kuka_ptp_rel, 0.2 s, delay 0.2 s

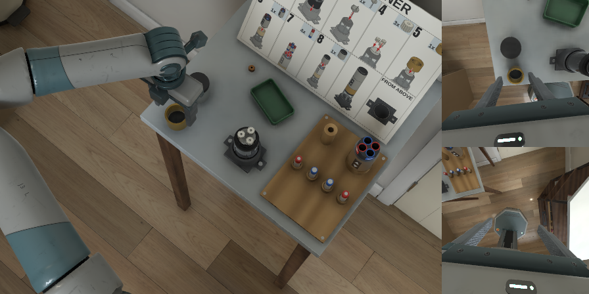R joints 126 20 -80 109 -50 98 -85, 399 -20 330, 0 0 -100, 0 -100 0, 128. L joints 30 108 -40 114 101 -76 37, 367 618 52, 0 0 -100, 42 -91 0, 72. Torso joints 619. Camera 202 125 1253, 16 29 -94, 87 -50 -1

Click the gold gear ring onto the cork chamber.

L: PTP_REL {A1 -0.36, A2 -0.37, A3 -0.94, A4 0.14, A5 -0.80, A6 1.16, A7 0.30}
